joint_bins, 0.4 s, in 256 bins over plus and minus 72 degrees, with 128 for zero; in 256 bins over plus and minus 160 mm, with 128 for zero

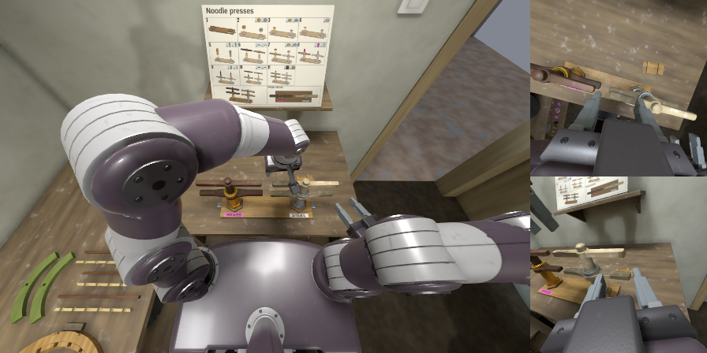R joints 88 7 65 119 -108 -77 -9, 269 -277 183, 91 36 -18, 37 -93 -1, 50. L joints -47 9 2 116 -21 43 67, 348 -45 273, 30 3 -95, 10 -100 0, 60. Torso joints 656. Base. Head 0 57. Camera 10 -2 759, 55 0 -84, 0 -100 0

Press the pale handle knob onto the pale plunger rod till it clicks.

done
